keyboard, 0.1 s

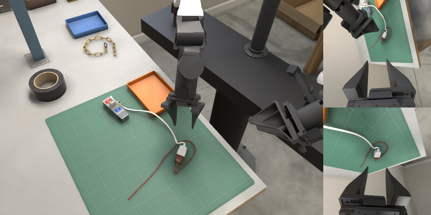R 69 685 505, -9 78 -61, 96 -10 -28, 48. L 234 580 430, -78 62 -9, 60 78 19, 50. Camera 783, 1 77 63, 100 -1 0

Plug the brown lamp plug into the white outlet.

esc
